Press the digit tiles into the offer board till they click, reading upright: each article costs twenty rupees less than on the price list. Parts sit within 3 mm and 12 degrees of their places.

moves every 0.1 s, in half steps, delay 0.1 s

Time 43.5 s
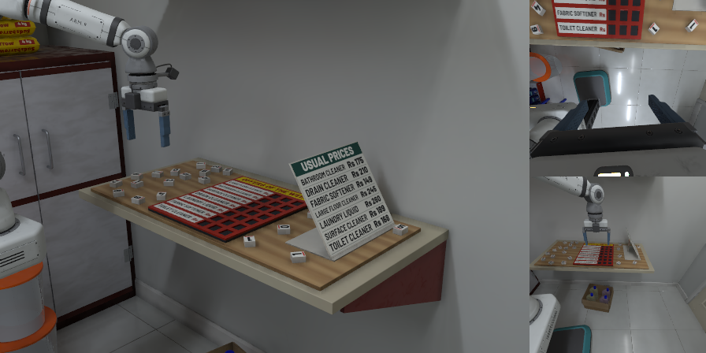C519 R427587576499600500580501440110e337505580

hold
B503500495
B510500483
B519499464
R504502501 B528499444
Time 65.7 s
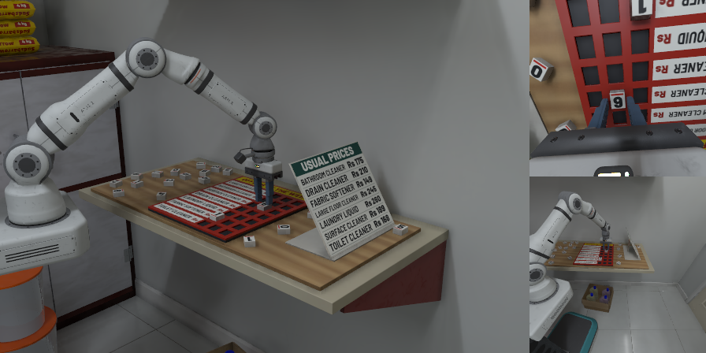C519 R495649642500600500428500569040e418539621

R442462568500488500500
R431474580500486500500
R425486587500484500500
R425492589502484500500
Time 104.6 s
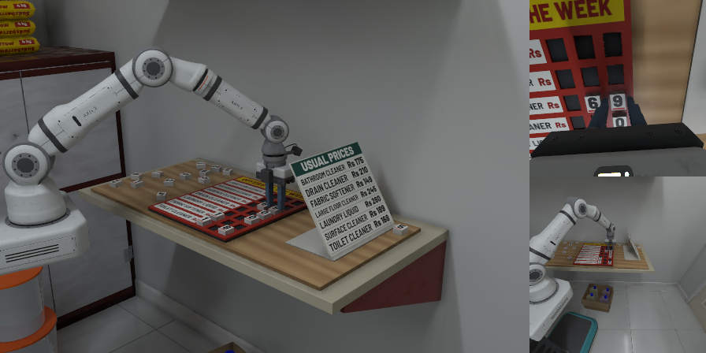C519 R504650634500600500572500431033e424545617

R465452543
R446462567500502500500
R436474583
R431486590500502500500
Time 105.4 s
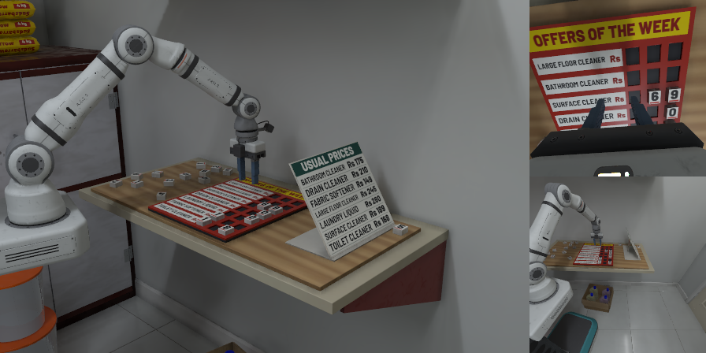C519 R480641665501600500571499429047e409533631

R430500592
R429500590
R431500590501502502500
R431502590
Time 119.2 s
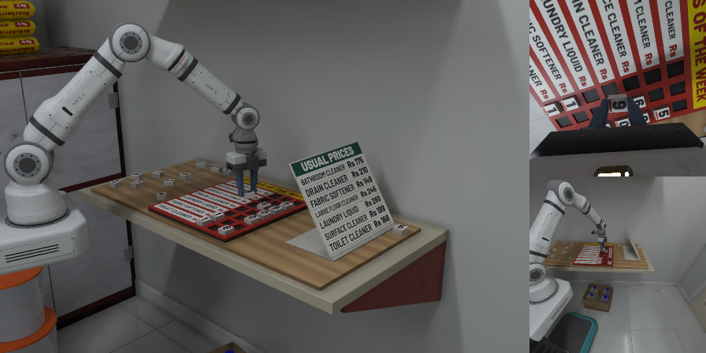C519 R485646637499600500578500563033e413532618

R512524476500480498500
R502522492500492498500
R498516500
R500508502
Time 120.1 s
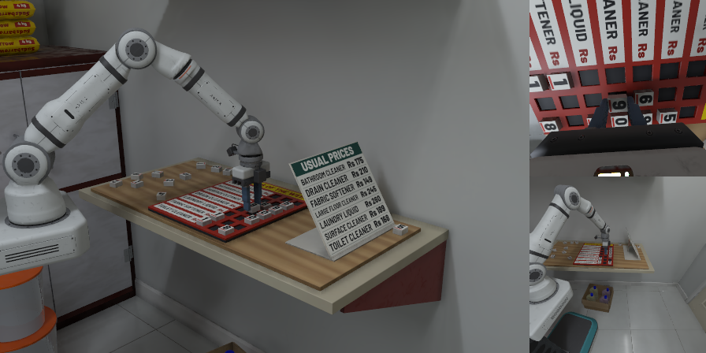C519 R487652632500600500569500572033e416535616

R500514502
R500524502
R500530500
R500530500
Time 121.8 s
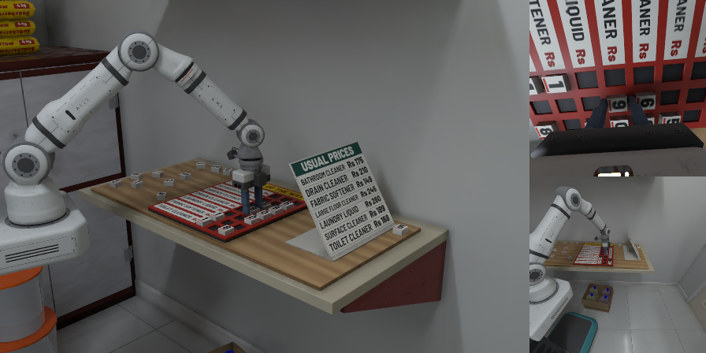C519 R487655633500600500569500572039e417536617

R496460501500504500508
R476450513500522500500
R453454525500542500500
R426464540500564500500
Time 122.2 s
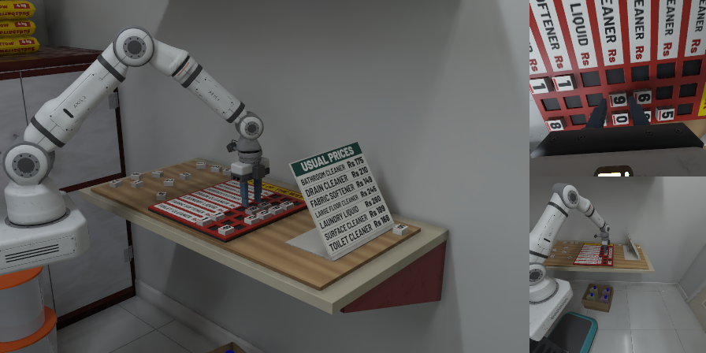C519 R484647634500600500576500565047e411530617

R412476548500580500500
R405486553500586500500
R403494552502588500500
R403498552501588502500
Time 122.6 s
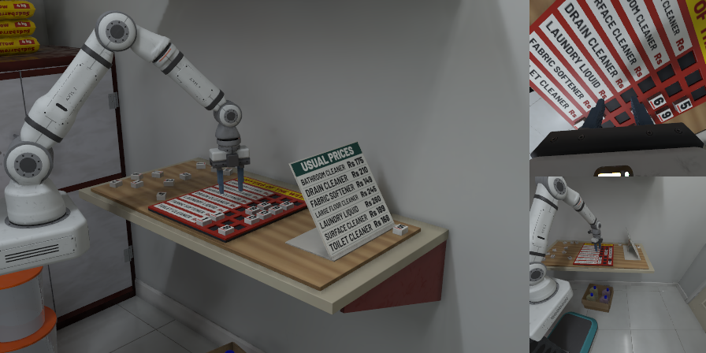C519 R466642645501600500599499515047e398521621

R405498553501588502500
R405498553501588502500
R405500553502590500500
R405502553502590500500
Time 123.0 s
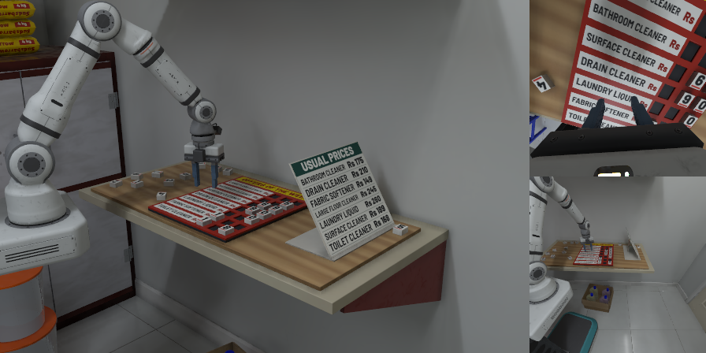C519 R446642655500600500589500454047e388516625

R405504553502588500500
R405508553501588502500
R405514551501588502500
R414528547501580502500
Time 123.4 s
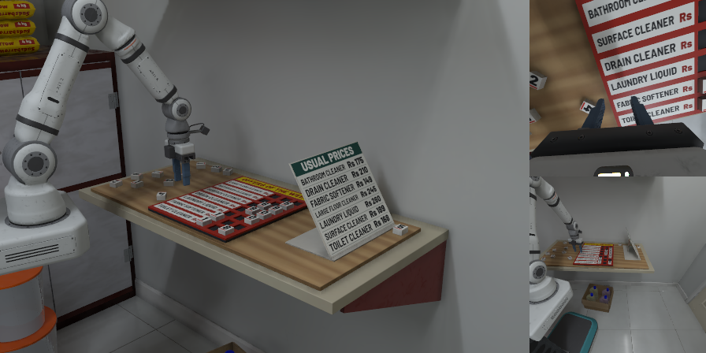C519 R427643666500600500545500411047e379513629

R428538540501566502500
R452538529500546500500
R471532518500528500500
R488520507
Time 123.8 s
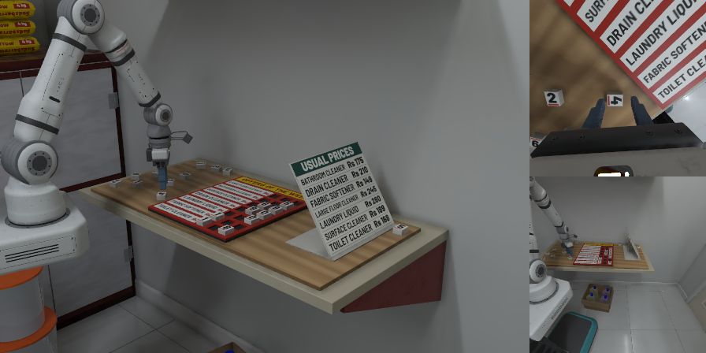C519 R414650674501600499505499400047e377515636

R496510501501504502500
hold
hold
hold
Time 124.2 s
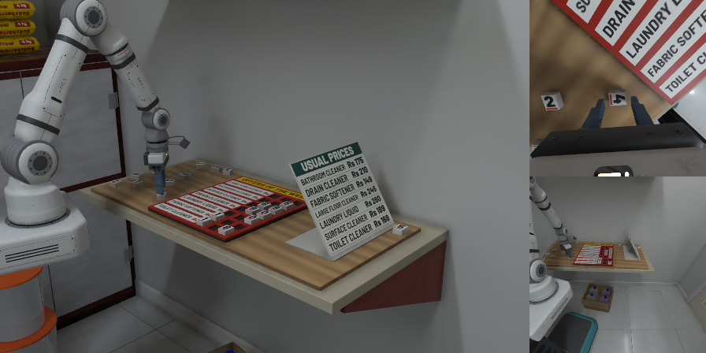C519 R413652674500600500501500400047e378516637

R502514500500502500500
R502528500
R502528500500502500500
R500516498500500500477
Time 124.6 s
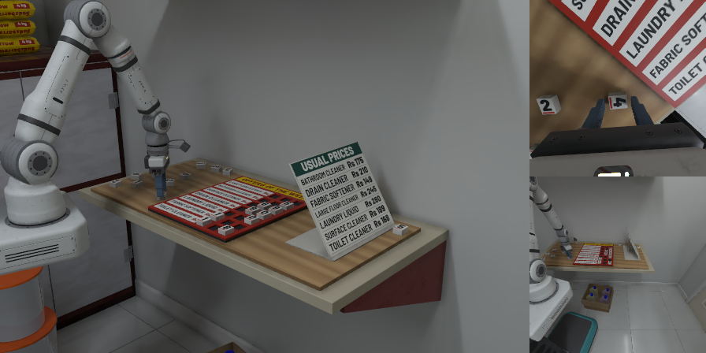C519 R413657675499600500500500400047e380518639

R499506498
R498504500
hold
hold
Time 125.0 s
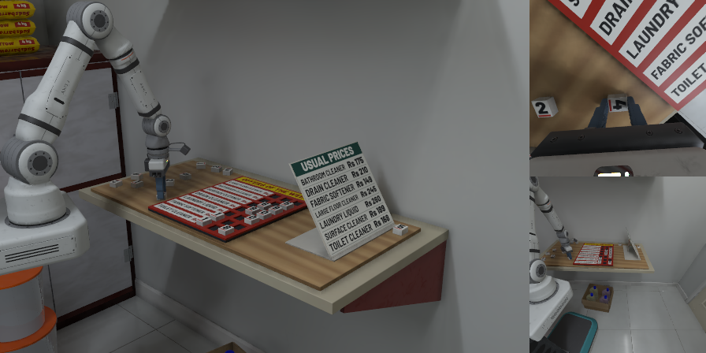C519 R413657674500600500500500400033e381518640

hold
R500502500
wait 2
R500480500
R503458497500496498500
R513444479500480498500
R529444458500460500500
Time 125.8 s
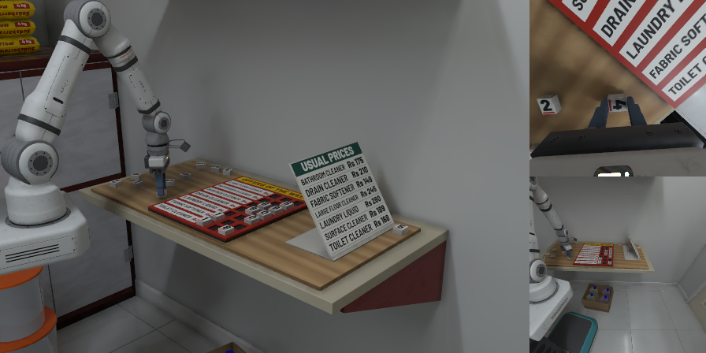C519 R413652674500600500503500400033e377515635

R546454437498438501500
R556466423498424500500
R560478416498416500500
R562486414498416500500
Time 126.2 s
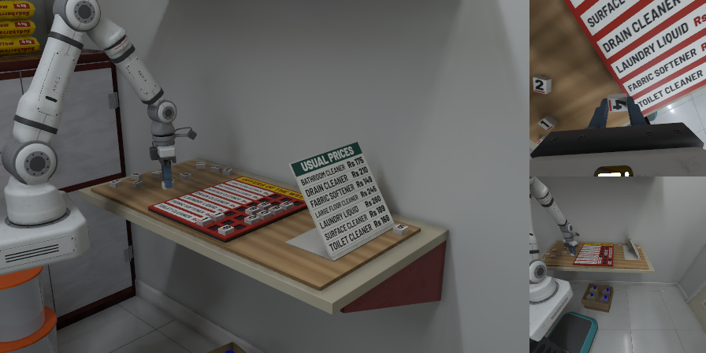C519 R423643660500600501546501411033e377511624

R562492414498414500500
R562496414499414498500
R562498414499414498500
R562498414498416500500
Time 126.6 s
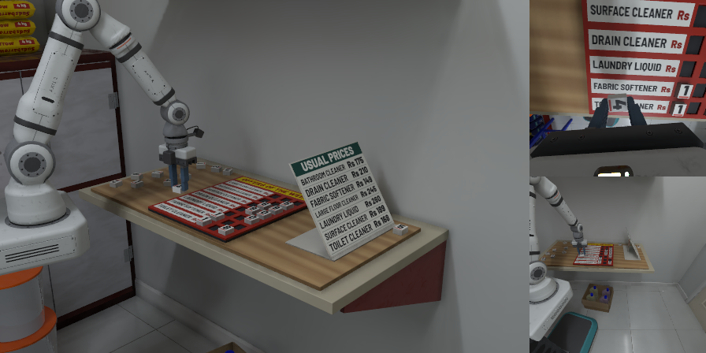C519 R435642643500600501589500454033e382511617

R562500416498414500500
R562504414498414500500
R562506414499414498500
R562510416498416500500
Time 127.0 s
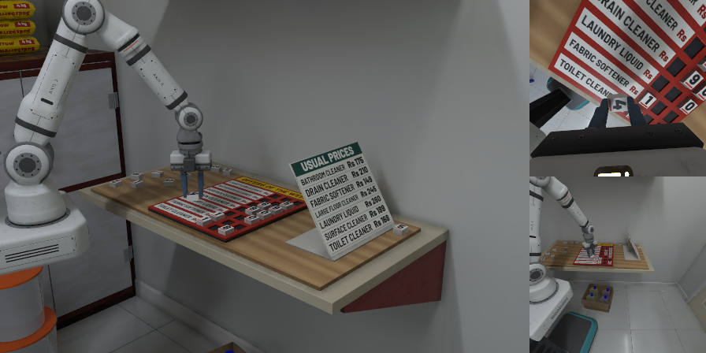C519 R448642625499600500599500512033e389514610

R556518421498420500500
R553526428498426500500
R540530444499442498500
R528528460500460498500
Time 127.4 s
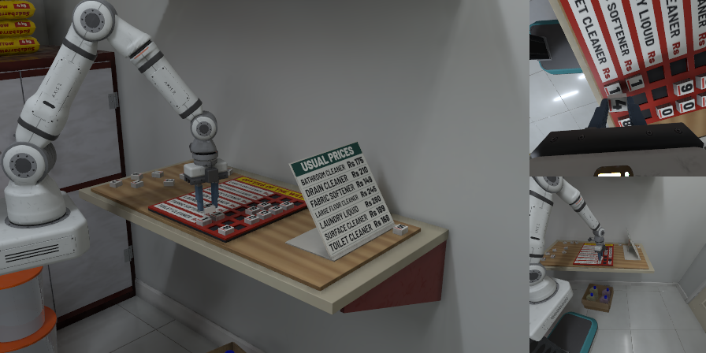C519 R459646610499600500578500562033e398518604

R513526481500480500500
R506522493
R502516500498498500500
R500508502
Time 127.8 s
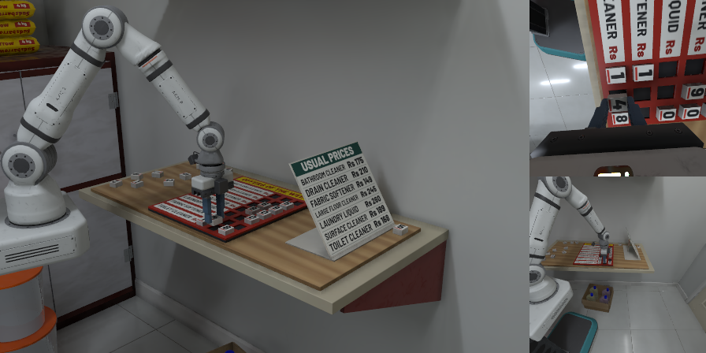C519 R462651606500600500570500572033e402521603

hold
hold
R500500500
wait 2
R498506500
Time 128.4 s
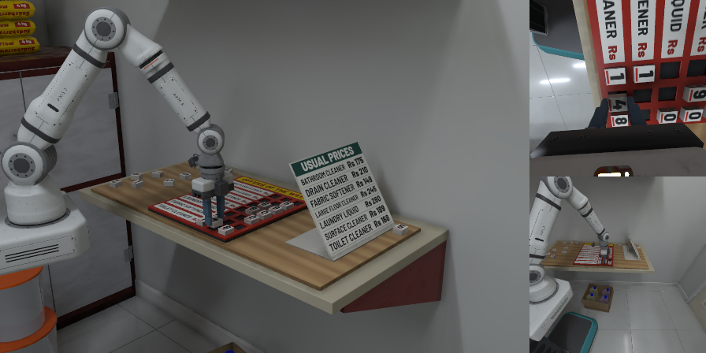C519 R462652606500600500569500572033e402521603

R498512501
R498522501
R500526502
R500526500
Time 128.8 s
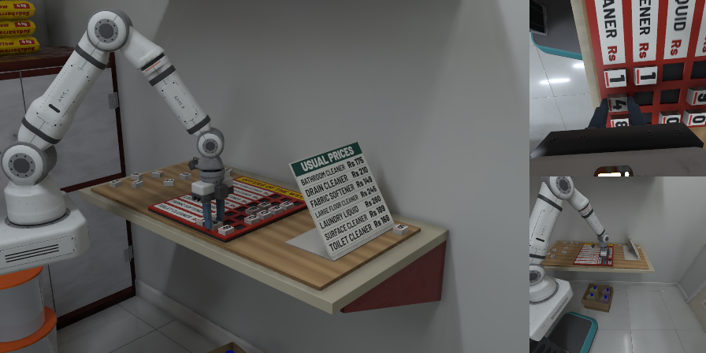C519 R461655606500600500569500572033e404523603

R500526500500502500500
R500514500
R500500500
R500496500
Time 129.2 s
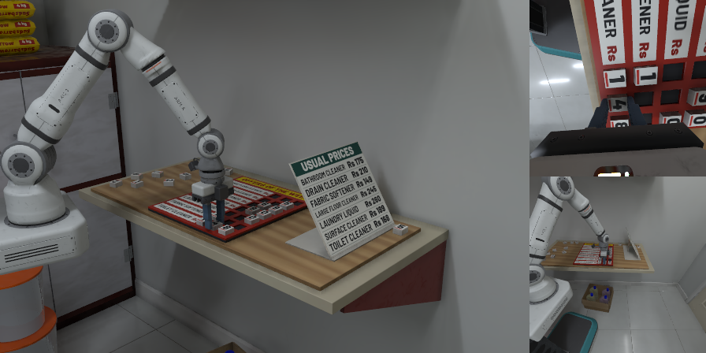C519 R461655606500600500569500572033e404523603

hold
hold
R500498500500500500510
R500498500500500500506
hold
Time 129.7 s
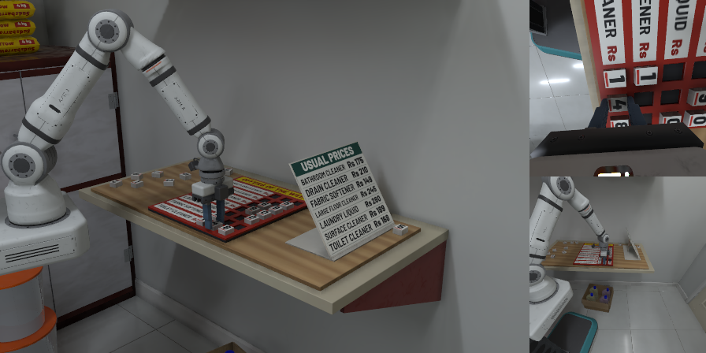C519 R461655606500600500569500572039e404523603

hold
R498498500
R498494500
R500476500
R497460503500500500508
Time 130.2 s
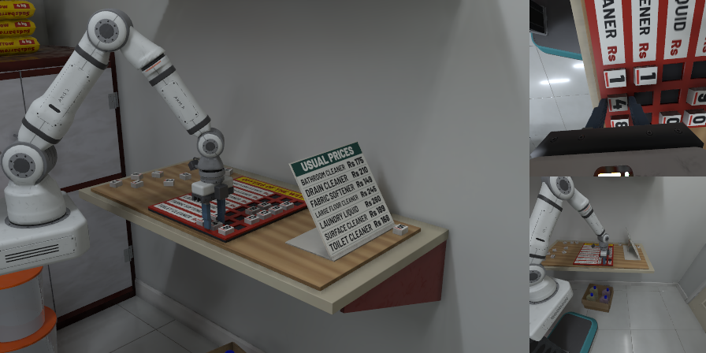C519 R461654606500600500569500572039e403522603

R481450520
R459452539500498500500
R442462562500496500500
R428474577500494500500
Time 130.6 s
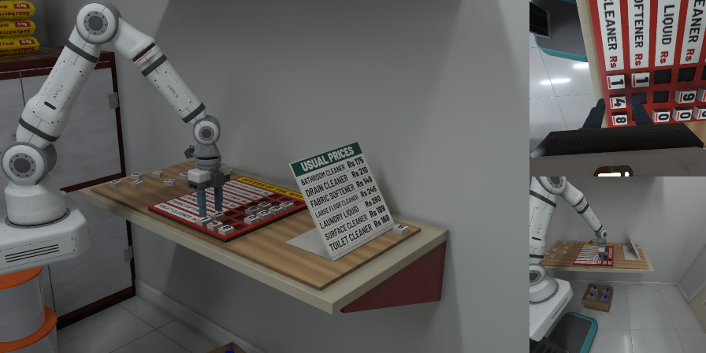C519 R456644612500600500569500573047e393515606

R420486583
R419492585502496500500
R419496585502494500500
R421498586502494500500
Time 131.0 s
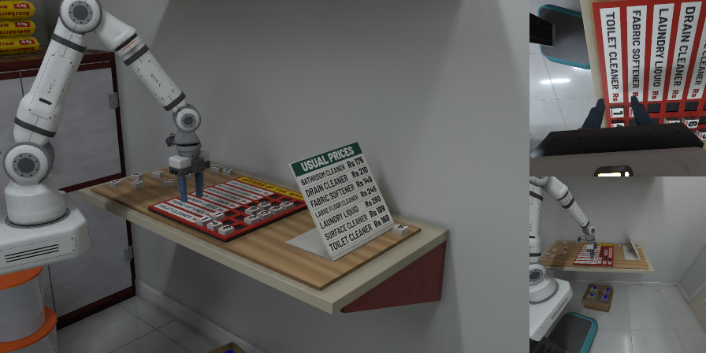C519 R440641629500600500566500575047e382511613

R419498585502494500500
R419498585
R422500584500494502500
R421502586500494502500
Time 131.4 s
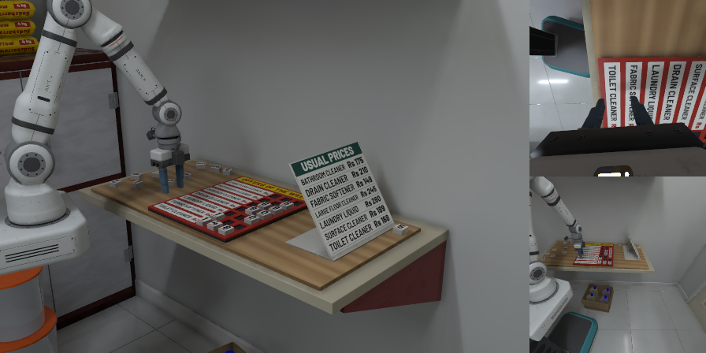C519 R424641646501600500564500577047e373509618

R421500586502494500500
R419500585502496500500
R419500585502494500500
R421500588501494502500
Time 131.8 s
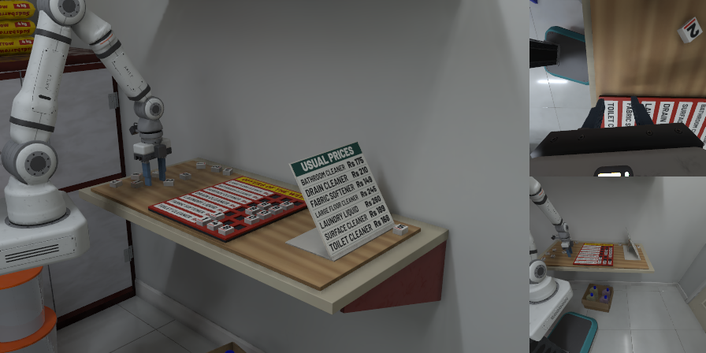C519 R408641664501600499561500580047e367508625

R421500588501494502500
R419502585
R419504585502496500500
R419506585502494500500
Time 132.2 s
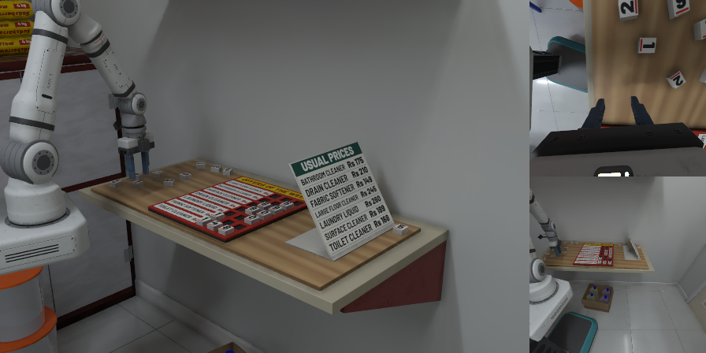C519 R392641681500600499558500582047e362510633

R421510588501494502500
R421518586501494502500
R429532579
R439542565502496500500
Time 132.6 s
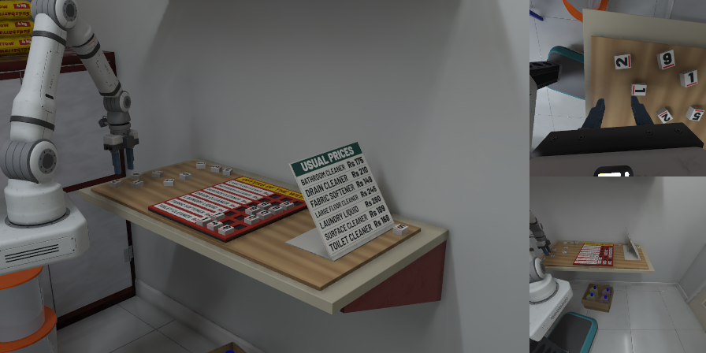C519 R376644698500600500554500584047e357514644

R460540546
R477532527
R491520512
R497512505
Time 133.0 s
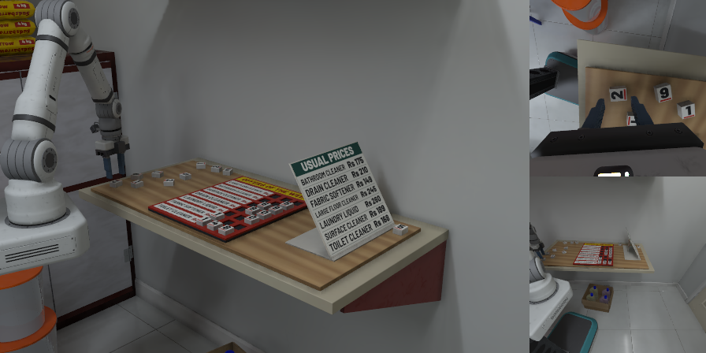C519 R368651707500600500553500585047e356518652

hold
hold
hold
R500514500
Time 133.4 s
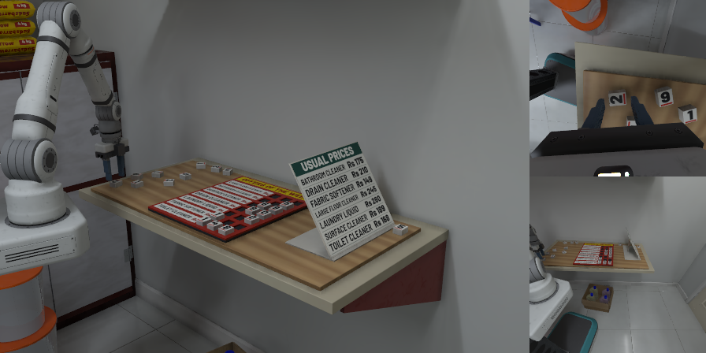C519 R368652707500600501553500585047e356518653

R498528501
R497528503
R500516502500498500477
R500506500
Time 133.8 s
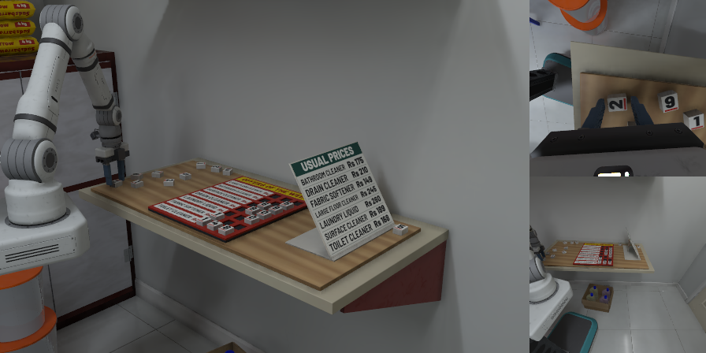C519 R368657707500600500553500585047e356521656

R500504498
R500502500
hold
hold
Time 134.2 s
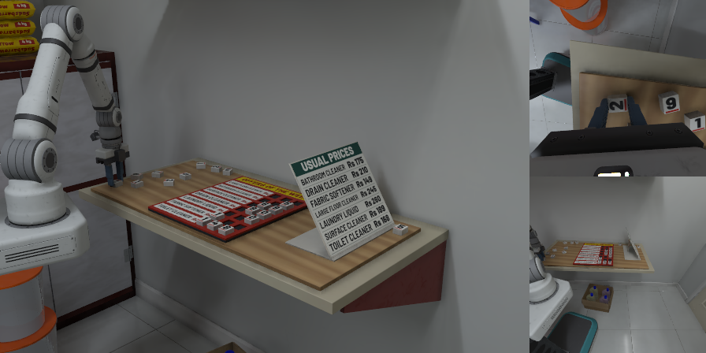C519 R368657707500600501552499585033e356521657

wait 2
R500480500
R503458497500504500500
R519442482500518500500
R542442463500538500500
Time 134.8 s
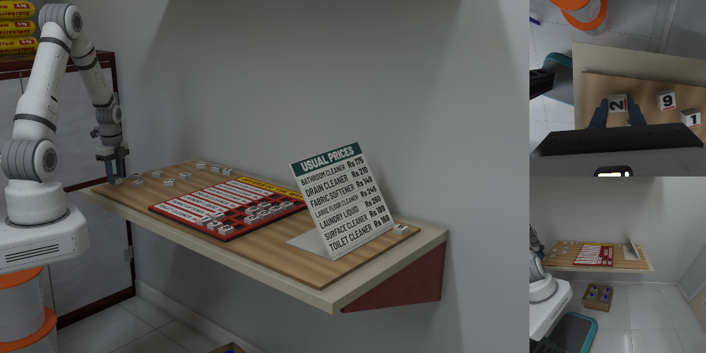C519 R368652707500600501554499584033e356517651

R565452444500558502500
R579464431498572501500
R585476424498578500500
R585484424499580498500
